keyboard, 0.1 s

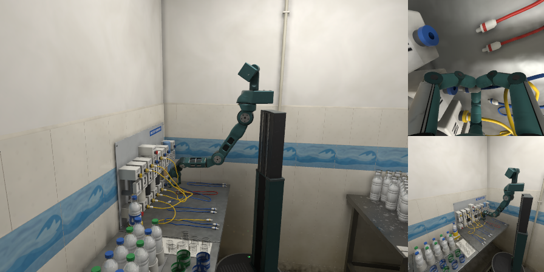R -239 772 1851, -22 97 4, 61 17 -78, 9, tips 0 -9 134, 8 4 134, -18 10 139. Base. Camera 849, 0 20 98, 100 -1 0

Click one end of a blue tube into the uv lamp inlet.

> a2 w1 x9
